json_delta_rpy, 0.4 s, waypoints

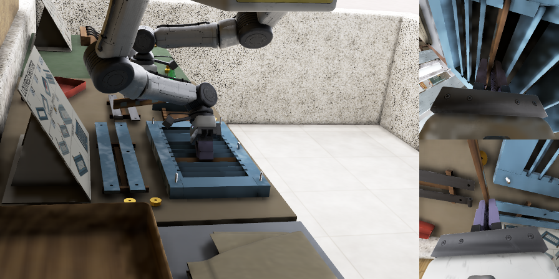R 479 39 910, 0 0 -100, -100 -8 0, 5. L 160 -2 830, -61 21 -76, 72 -25 -65, 12. Base. Camera -989 774 1412, 77 -53 -36, -53 -84 9

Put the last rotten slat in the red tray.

{"right": {"position": {"x": 0.0, "y": 0.1, "z": 0.1}, "grip": 0.00}, "left": {"position": {"x": 0.1, "y": -0.1, "z": 0.0}, "rotation": {"roll": 0.1, "pitch": 0.0, "yaw": 0.0}, "grip": 0.00}, "base": {"forward": 0.1, "left": 0.0, "turn_left": 0.0}}
